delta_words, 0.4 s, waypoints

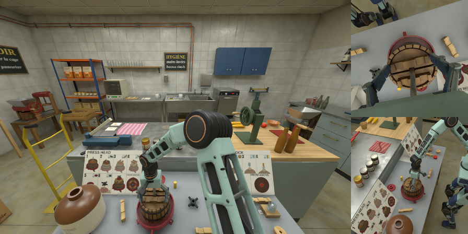R -118 654 426, 1 100 -1, -100 1 0, 124. Base. Camera 817, 0 37 93, 100 0 0

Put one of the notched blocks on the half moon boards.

R left 1 up 5 tipaway 0 open 1
